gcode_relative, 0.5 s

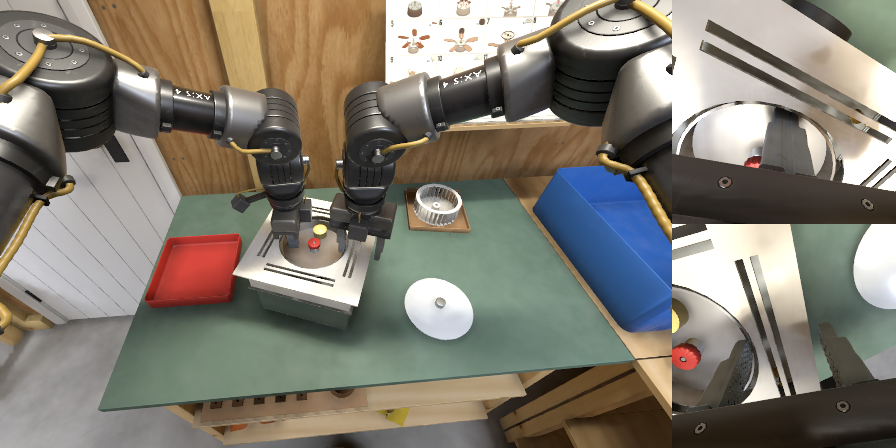R 508 -47 169, 0 0 -100, -27 -96 0, 62. L 551 93 141, 1 0 -100, 100 -1 1, 0. Base. Head 0 47. Camera 127 0 649, 68 0 -73, 0 -100 0

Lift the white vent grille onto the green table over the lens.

T1 G91 G1 X-0.1 Y0.1 Z6.1 A0.0 B-0.1 C0.0 S39.1
T2 G91 G1 X0.0 Y0.0 Z0.0 A0.0 B0.0 C0.0 S0.5
